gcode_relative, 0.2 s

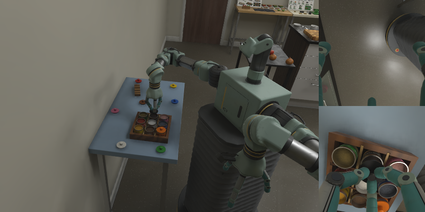R 348 -354 103, 0 0 -100, -71 70 0, 10, tips 0 -13 146, 11 7 146, -11 7 146. L 330 353 265, 0 0 -100, 0 -100 0, 142, tips 0 82 147, 71 -41 147, -71 -41 147. Base. Camera 791 695 908, -34 -75 -57, -92 39 4

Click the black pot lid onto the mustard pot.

T1 G91 G1 X0.3 Y0.7 Z-0.3 A0.1 B-0.1 C0.0 S0.0
T1 M100 (thumb) 0.0 -0.9 0.2
T1 M100 (index) 1.0 -0.1 1.0
T1 M100 (middle) -0.9 0.9 0.9
